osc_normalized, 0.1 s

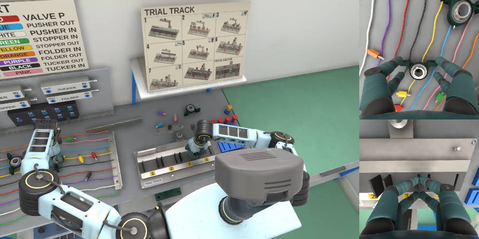R 384 -117 50, 0 -2 -100, 1 -100 2, 0, tips 18 -6 130, 19 7 131, -19 7 130, -19 -6 130. L 505 496 55, -8 19 -98, 93 37 0, 64, tips 19 40 131, 19 -40 131, -19 -40 131, -19 40 131. Base. Camera -3 254 1107, 46 -29 -84, -30 -94 15

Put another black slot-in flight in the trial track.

[0.000, 0.000, 0.000, 0.000, 0.000, 0.000, 1.00, 0.000, 0.000, 0.000, 0.000, 0.000, 0.000, 0.000, 0.000, 0.000, 0.000, 0.000, 0.000, 0.000, 0.000, 0.000, 0.000, 0.000, 0.000, -0.14, 0.000, 0.000, 0.000, 0.000, 0.000, 0.000, 0.000, 0.000, 0.000, 0.000, 0.000, 0.000, 0.000, 0.000, 0.000]
